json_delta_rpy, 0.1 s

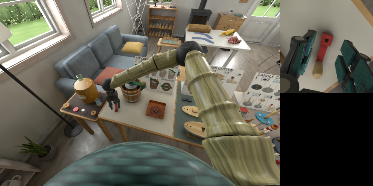R 603 211 839, 0 0 -100, -21 98 0, 45. Base. Head 1 49. Camera 128 1 1539, 66 1 -75, 2 -100 0

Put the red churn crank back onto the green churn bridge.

{"arm": {"position": {"x": 0.1, "y": 0.0, "z": -13.2}}}
